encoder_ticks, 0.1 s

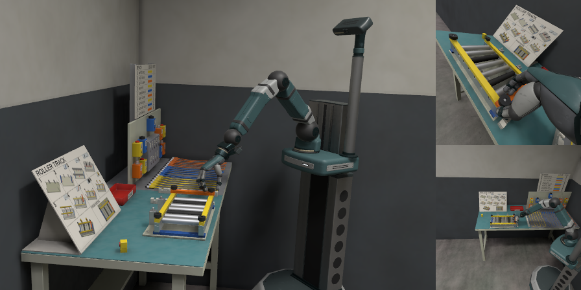R joints -8 38 100 2 26, 685 115 97, 6 27 -96, 98 -22 0, 38, tips 15 21 124, 23 72 125, 7 75 125. Torso joints 645. Base. Camera 1641 1639 628, -53 -83 -19, -84 53 4
1959,2483,3185,2072,2344,38,15,21,124,23,72,125,7,75,125,645,0,0,2048

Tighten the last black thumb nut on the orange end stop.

1959,2464,3184,2091,2344,38,15,21,124,23,73,125,7,73,125,645,0,0,2048
